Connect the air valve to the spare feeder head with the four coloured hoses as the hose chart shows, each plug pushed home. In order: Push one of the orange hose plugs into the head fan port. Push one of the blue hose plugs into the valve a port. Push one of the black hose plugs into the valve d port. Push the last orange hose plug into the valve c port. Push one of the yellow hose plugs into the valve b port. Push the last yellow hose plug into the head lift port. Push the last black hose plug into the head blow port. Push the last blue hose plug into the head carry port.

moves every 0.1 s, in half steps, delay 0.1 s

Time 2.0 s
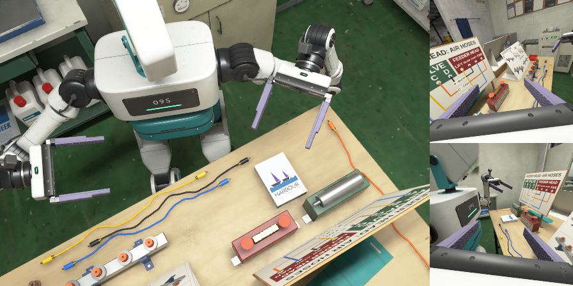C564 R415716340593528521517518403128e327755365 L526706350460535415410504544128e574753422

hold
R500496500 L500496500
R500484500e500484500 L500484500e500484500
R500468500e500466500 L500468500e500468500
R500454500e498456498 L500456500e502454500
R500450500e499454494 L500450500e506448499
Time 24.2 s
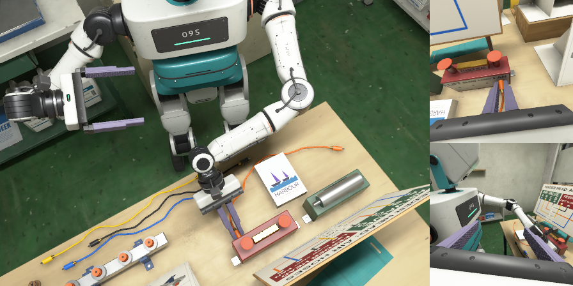C564 R439692376593528525520518404128e351731399 L498772304533573440412501452013e540711382

hold
hold
L500502500
L498502502
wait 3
L498502502502500500511
hold
hold
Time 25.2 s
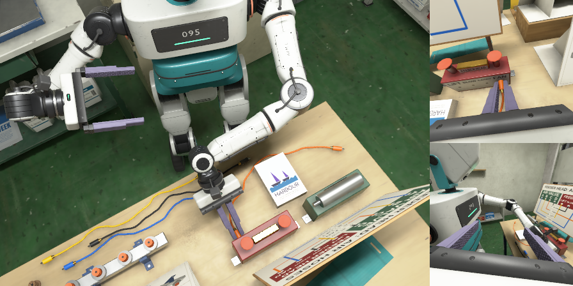C564 R439692376593528525520518404128e351731399 L498772304534573440412501452017e539711382

hold
L500500500
hold
L499492504500502500500
L496476511498504500500
L496454522496510501500
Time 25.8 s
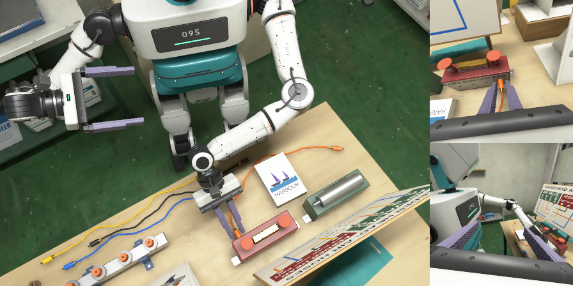C564 R439692376593528525520518404128e351731399 L497770306532573439411501454024e541710382

L501438535496520501500
L517436548496528501500
L536446562494532501500
L549456569492534500500
L558466569494534499500
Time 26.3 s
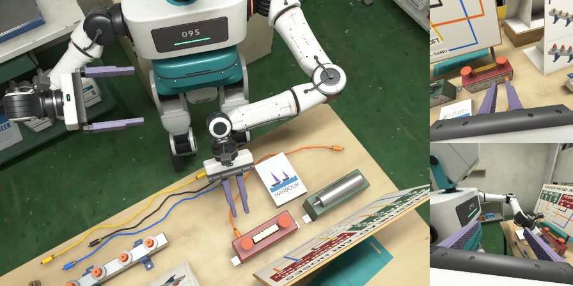C564 R439692376593528525520518404128e351731399 L504754320514568428402497479024e566703391

L561472570494534499500e617474587
L563472572494534501500
L563472572494536501500
L561472571494536501500
L563472572494536499500
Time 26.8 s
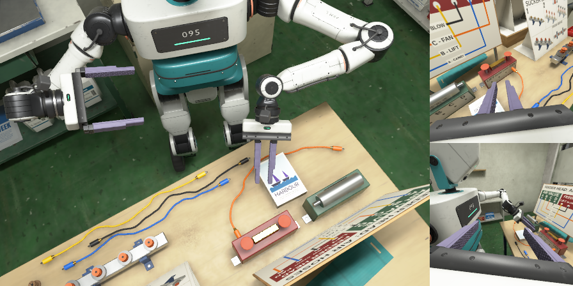C564 R439692376593528525520518404128e351731399 L521746340488563423401497512024e596697423

L563472574494536499500
L558474569494532501500
L549476559494528501500
L547480552494528501500
L545480550496526501500
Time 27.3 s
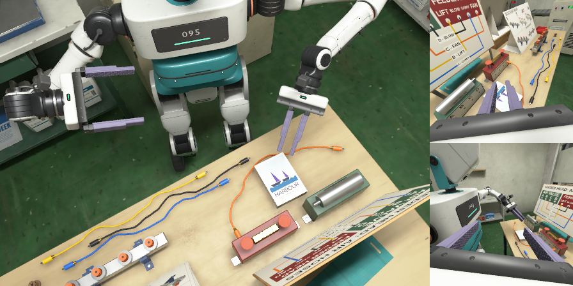C564 R439692376593528525520518404128e351731399 L536739358466558427409498541024e603694468

L543480548496524501500
L538482542496522501500
L533484537496520501500
L521488527496516499500e485510536
L508494512e494512511
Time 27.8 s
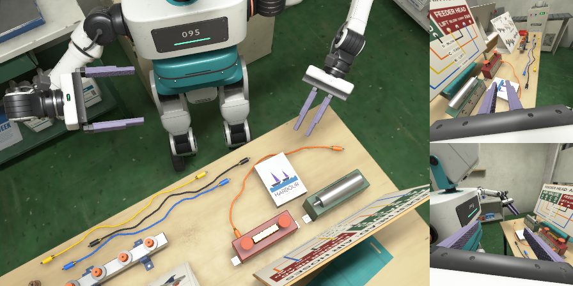C564 R439691376593528525520518404128e351731399 L546734369452555432418500558024e598695487

hold
hold
hold
B500500503
B500500512
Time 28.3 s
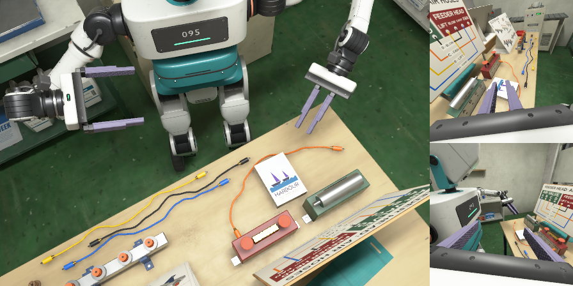C564 R439692376593528525521518404128e351731399 L546734369452555432419500558024e598696488

B500500526
R502500500 L502500502 B500500539
B500500550
B500500559
L500500500 B500500566
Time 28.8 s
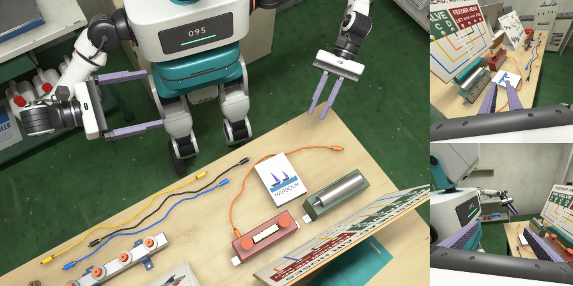C564 R453692373587528540536518408128e362731381 L559734384463555425410500544024e591696509

R502500500 L502500500 B500500570
B500500573
B500500573
B500500569
B500500564
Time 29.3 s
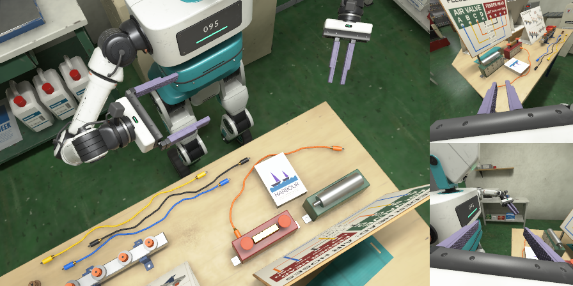C564 R477692374573528562560518422128e388731356 L577734413485555418402500518024e572696542

B500500556
B500500547
B500500535
R498500498 L498500498 B500500522
B500500509
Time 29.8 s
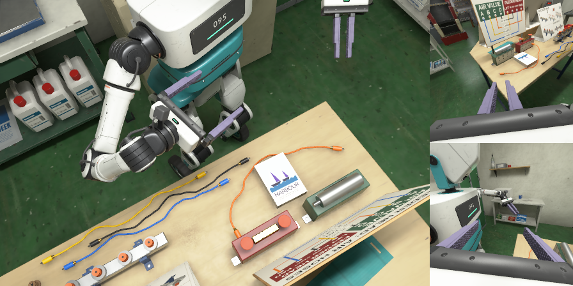C564 R491692377562528573572518433128e405731345 L583734432499555416400500502024e558696558

L498500498
R498500500
hold
hold
hold
R495516493498502502460
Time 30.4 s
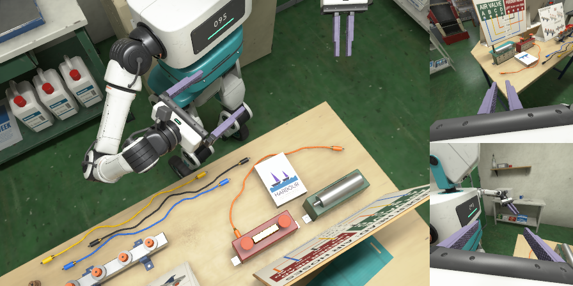C564 R491692377562528573572518433128e405731345 L582734431499555417400500501024e558696558

R491534484495504503460
R487552473493506505460
R483568464491508504460
R480580459489508506460
R478586457486508507460
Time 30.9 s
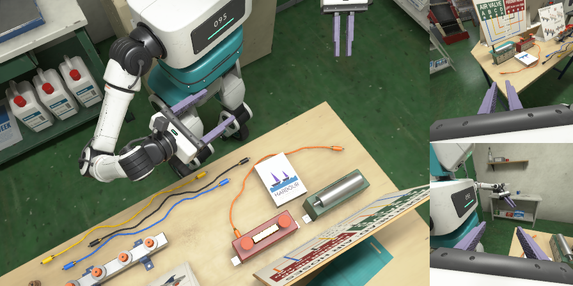C564 R488705370565534568567516428069e398737352 L582734432499555417400500501024e558696558

R479588455486510507465
R479588455486510507500
R479588455486510509500e461502533
R479588455486510509500e459496531
R479588455486510509500
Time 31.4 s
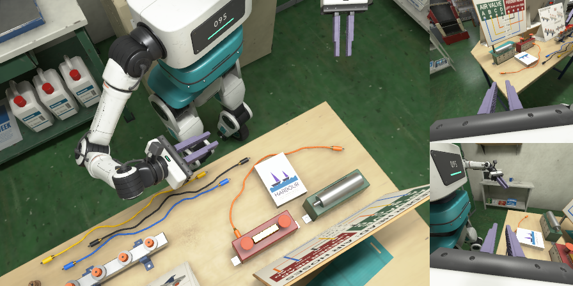C564 R481730357568547556559511420024e390741362 L583734431499555416400500501024e558696558

R479586455486510507500
R478586457486510507500
R478586457486510507500
R483582462488510508500
R488574469490508508500
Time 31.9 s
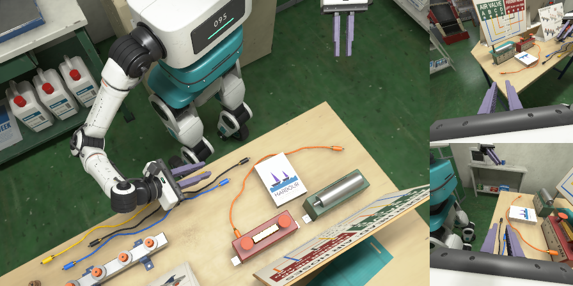C564 R475754345570557544551504414024e386746371 L582734432499555417400500501024e558696558

R496562481491506506500
R502550490493506505500
R507536497495504503500
R508524502
R505512503498502502500
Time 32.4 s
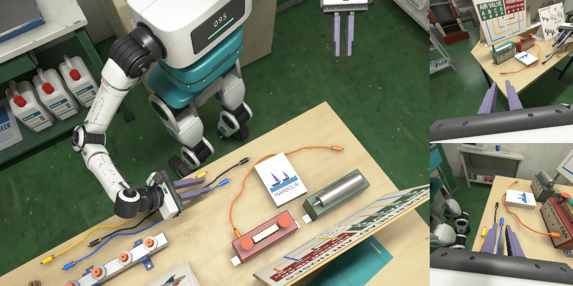C564 R475768341569562537547500412024e386748374 L582734432499555417400500501024e558696558

hold
R500500500
hold
R502502500
R511508506
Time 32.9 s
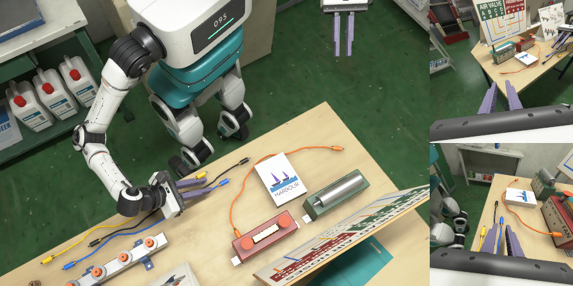C564 R476769342569563536546500411024e386748375 L582734431499555417400500501024e558696558

R524514511
R536524515
R541530519
R537530518
R531528517
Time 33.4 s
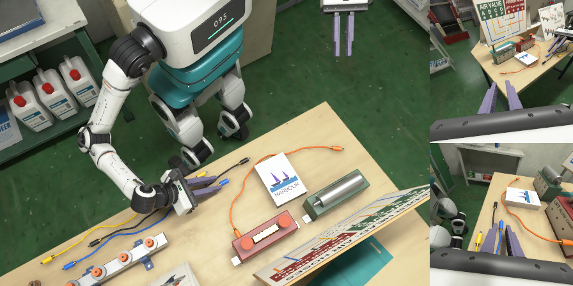C564 R485776346569563536546500411024e390751376 L583734432499555417400500501024e558696558

R522524511e514516509
R513518505
R505510503
hold
hold
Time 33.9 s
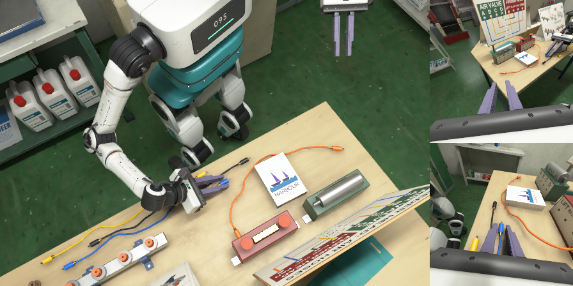C564 R489780348569563536546500411024e392754377 L583734432499555417400500501024e558696558

R498502500500500500477
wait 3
R500502500500500500500
hold
R502492498
R505476497
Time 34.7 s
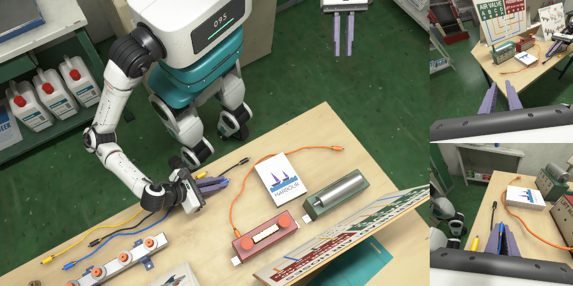C564 R488780348569563536546500411013e392754377 L582734432499555417400500501024e558696558

R516456493
R531440486
R555446482
R579466481e566502448
R597482483e582508455
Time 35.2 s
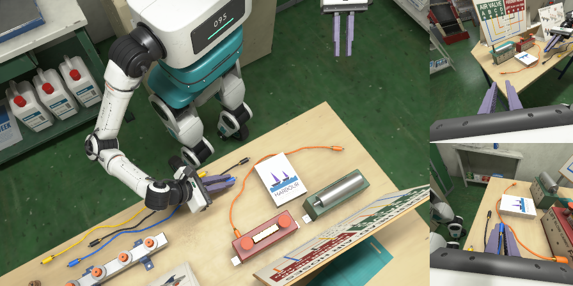C564 R498768344569563536546500411013e401752365 L582734432499555417400500501024e558696558

R603488486e585506464
R602492492
R602494500498504498500
R602498510
R602500521500506500500
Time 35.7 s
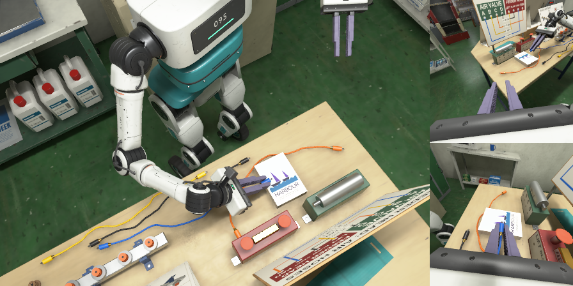C564 R526765343569563536546500411013e424752357 L582734431499555417400500501024e558696558

R600500528500508500500e576508509
R597502536498512498500e570512518
R596502540500516498500e563512523
R596502540500518498500e562510525
R591504537500524500500e559512530
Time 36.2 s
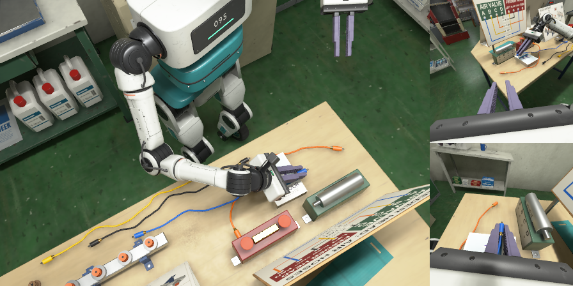C564 R553765351572563529537501407013e444754361 L582734432499555417400500501024e558696558

R585504533500530500500e553514539
R568504526498534498500
R544506515498536498500
R525506509500538500500
R517504506500538500500
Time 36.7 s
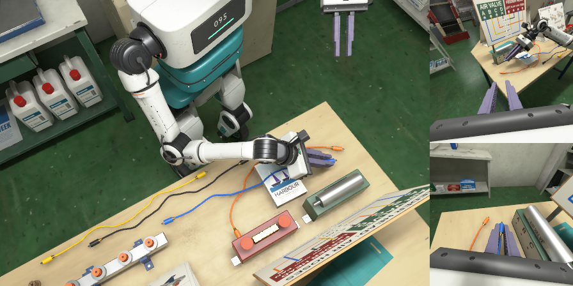C564 R571767358578563506507500400013e454758372 L582734432499555417400500501024e558696558

R515502505500536500500
R513500505500536498500e511504515
R511500504500534500500e496466438
R509500504500530500500e496420377
R506506501502528500500e512390370
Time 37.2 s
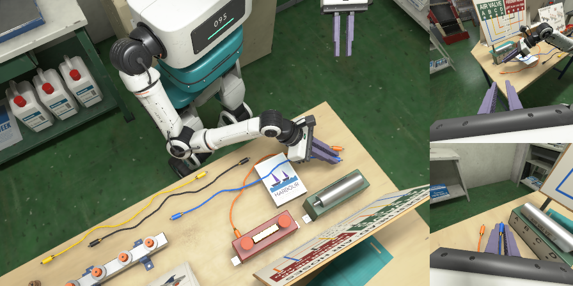C564 R576766360575562479473499404013e456752363 L582734432499555416400500501024e558696558

R503510496504530501500e535376397
R501510494504534503500e553386437
R502508492502536502500e564414478
R503504495502538500500e564444507
R503504496502538500500e562466525
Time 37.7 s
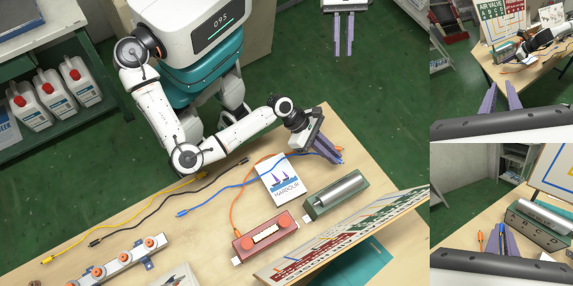C564 R577768359565562457445500417013e470726350 L582734431499555417400500501024e558696558

R501506494500536502500e557472530
R502508492500536500500e557470532
R502510490500536500500e554468533
R500512488500534500500e552470537
R501510486502532500500e542480537
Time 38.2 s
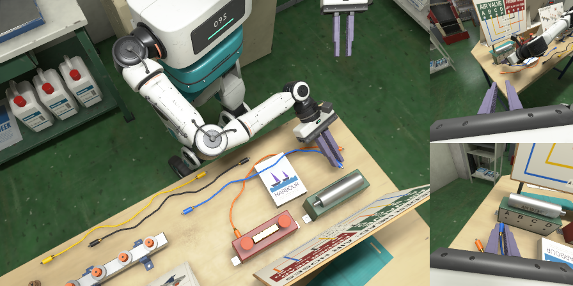C564 R577771356546562437419500441013e485718359 L582734432499555417400500501024e558696558

R500506492502522500500e527490528
hold
hold
hold
hold
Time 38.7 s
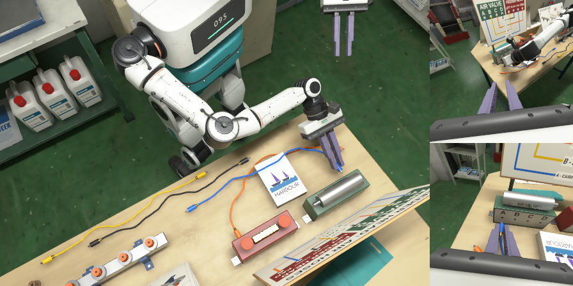C564 R577772355538563432412501452013e489717362 L582734431499555417400500501024e558696558

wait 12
R500500498
R503498496
R503498495e504488499
R503498495e506484499
R503500495e504486499
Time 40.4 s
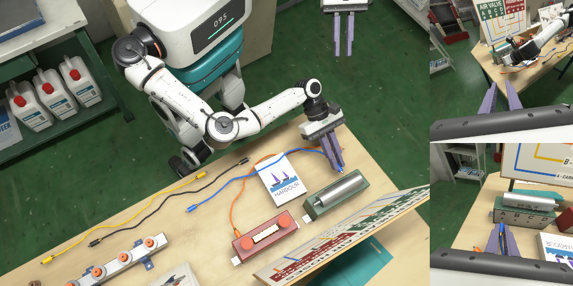C564 R578771354538563432412500452013e489715362 L582734432499555417400500501024e558696558

R504500493e506484499
R506498493e508486502
R506500493e506488501
R504500491e504484499
R504500491e506488501
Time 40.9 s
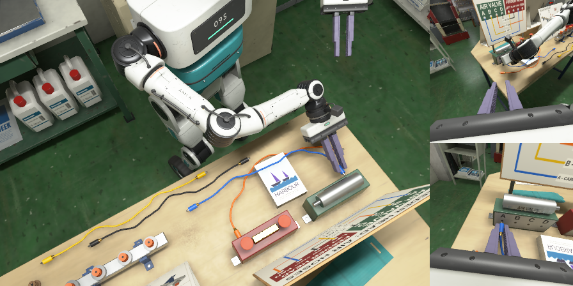C564 R579771352538563432412500452013e490710362 L582734432499555417400500501024e558696558

R506498491e504488501
R506498489e506484501
R507498485e506488501
R507498483e504494501
R510498480
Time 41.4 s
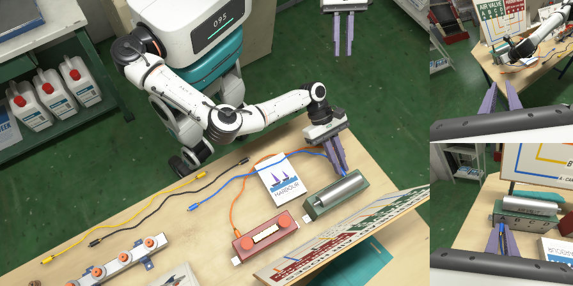C564 R580771351537564433412500452013e491707362 L582734432499555416400500501024e557696558

R511498478
R513496474
R514496472
R514496472
R514494470
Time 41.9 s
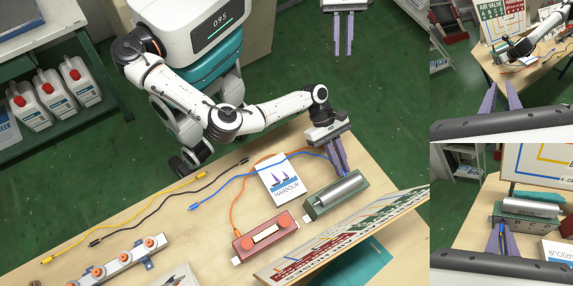C564 R581771349537565433412500452013e491707362 L582734432499555416400500501024e558696558

R517494465
R502504498500500500500
hold
hold
hold
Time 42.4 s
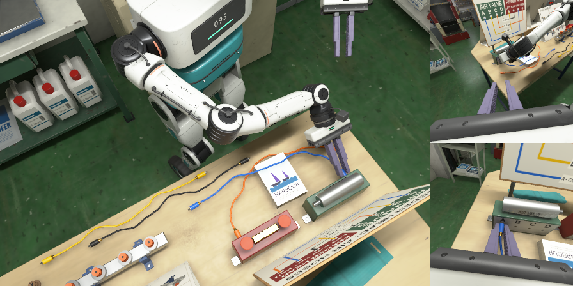C564 R581772349536565433412500452013e492707362 L582734431499555417400500501024e558696558

hold
hold
R500502500
R500502502
R499502504
hold
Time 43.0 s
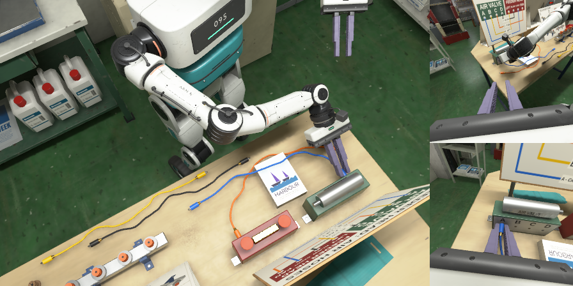C564 R581772349537565433412500452013e491707362 L582734431499555417400500501024e558696558

hold
R499502504502500500511
hold
hold
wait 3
R497492504500498500500
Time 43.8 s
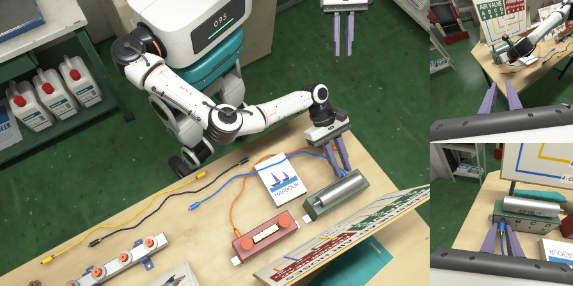C564 R581772350537565434412500452024e491707362 L582734432499555417400500501024e558696558

R491478513500494500500
R478468520500486500500
R459464522500476500500
R442470517500468500500
R430482512500466500500
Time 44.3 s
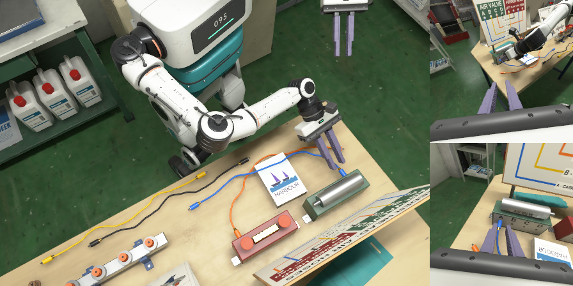C564 R572764355548565441422501437024e481701350 L582734432499555416400500501024e558696558

R425492507500464500500e411476433
R424498503500464500500e404478440
R422502501500464500500e398482449
R422502501500464500500e389484455
R422502503500464502500e383486464
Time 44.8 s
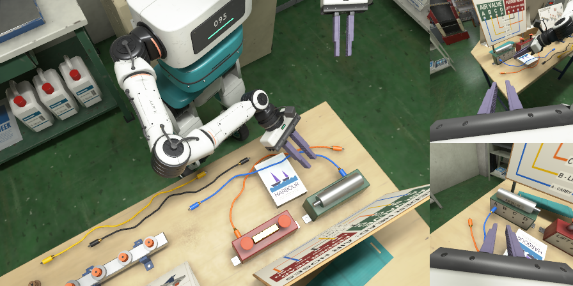C564 R551763356566564461448501414024e454696334 L582734432499555416400500502024e558696558

R424502503500464500500e381484474
R424502503500464500500e374484487
R424502503500464500500e364496497
R424502503500464500500e361508513
R424502503500464500500e362508525
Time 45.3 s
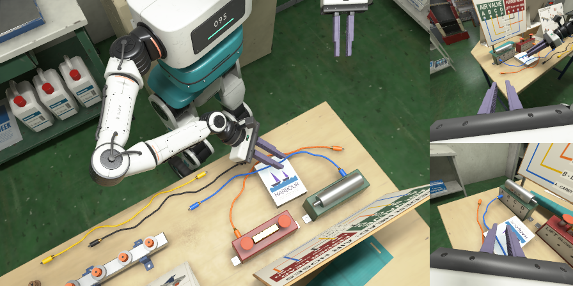C564 R529763357575564485481500402024e417694332 L582734431499555416400500502024e558696558

R426502503500464500500e377500534
R432502505500466502500e400488539 Le500502502
R438500504500470500500
R449500502500476500500
R459500500500480500500
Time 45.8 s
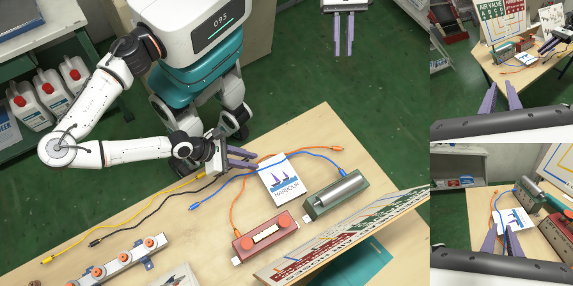C564 R511763358577564508510500400024e390692342 L582734432499555416400500502024e558696558

R462502498500480502500
R459502500500478502500
R452502505500474500500
R446504505500472500500
R449510508500472498500
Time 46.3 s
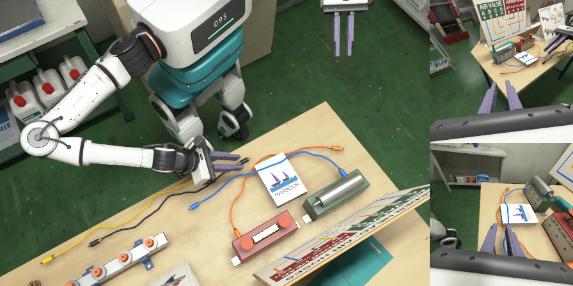C564 R498764358573564524531500405024e378696350 L582734432499555416400500501024e558696558

R455520509500474498500
R472526509500480500500
R493524507500486500500
R504518503500492502500
hold
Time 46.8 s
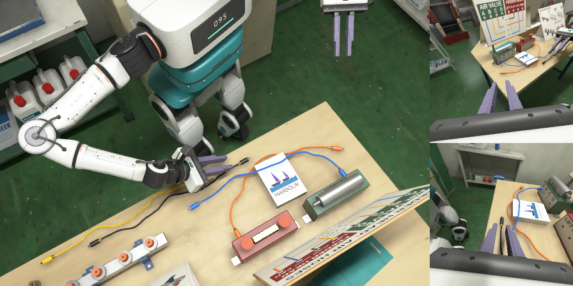C564 R492769360569563536546500411024e379696350 L583734431499555417400500501024e558696558

R500502500
hold
hold
R507504504
R518510510500498498500
R532520515e539490467
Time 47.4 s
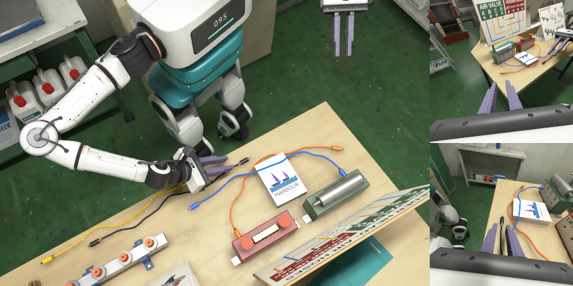C564 R493770360568563536546500411024e382694348 L582734432499555417400500501024e558696558

R541528519498498500500
R541530519
R536528515
R524524511500500498500
R515520507
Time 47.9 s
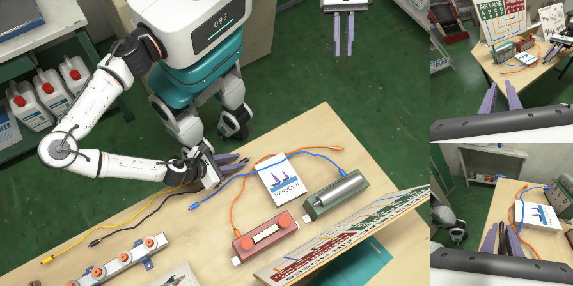C564 R504778365568563537548500412024e396694339 L583734432499555417400500501024e557697558

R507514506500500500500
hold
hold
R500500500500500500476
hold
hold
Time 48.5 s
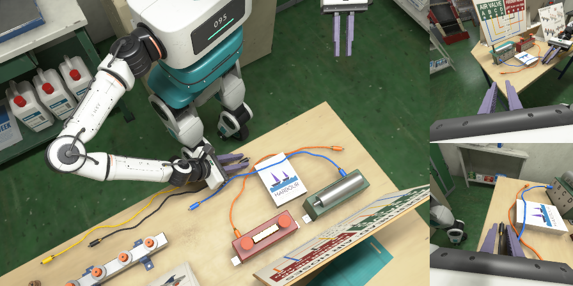C564 R505780366568563537548500412024e397694338 L582734432499555417400500501024e557697558

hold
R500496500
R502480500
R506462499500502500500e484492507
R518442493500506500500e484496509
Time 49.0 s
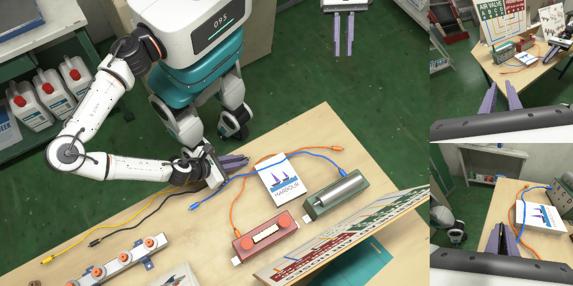C564 R505777366569563537548499412013e396693339 L582734431499555417400500501024e557697558

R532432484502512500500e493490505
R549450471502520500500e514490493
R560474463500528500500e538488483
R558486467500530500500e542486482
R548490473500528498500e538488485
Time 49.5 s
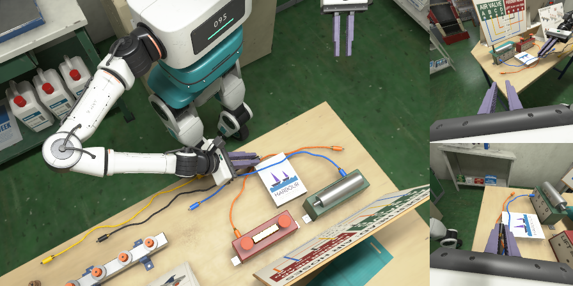C564 R517765359573563524532500405013e401690336 L583734431499555417400500501024e557697558

R541494478500526498500e527508489
R539496477500528500500e522532490
R542498474500532500500e522546492 Le498498500
R540498475500536498500
R535500478500538498500
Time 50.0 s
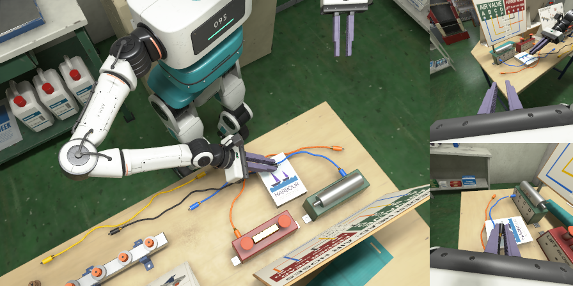C564 R529763353577563504505500400013e409697334 L582734431499555417400500501024e557696558

R532502484500540500500
R529504487500538500500
R527504489500538498500
R524504491500538498500e568530497
R524504491498538500500e576522497
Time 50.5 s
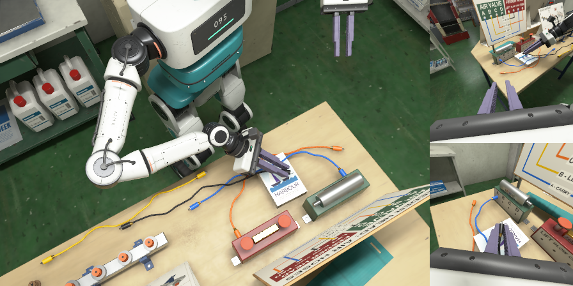C564 R537764349574563476469501405013e424708332 L582734432499555417400500501024e558696558

R522508490500538500500e581520502
R520508490500538500500e582516506
R521508488500536502500
R521508486500536502500
R522512484500538500500
